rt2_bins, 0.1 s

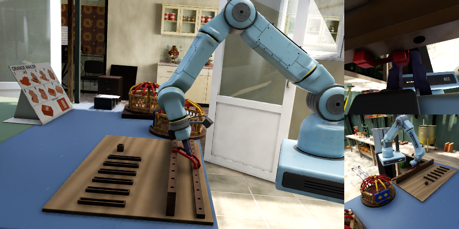R 459 193 65, -36 -10 -93, 26 -97 1, 14. Base. Camera 188 1093 393, 35 -91 -21, -93 -37 7

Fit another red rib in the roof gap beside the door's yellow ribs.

0 128 128 128 128 128 128 255 128 128 128
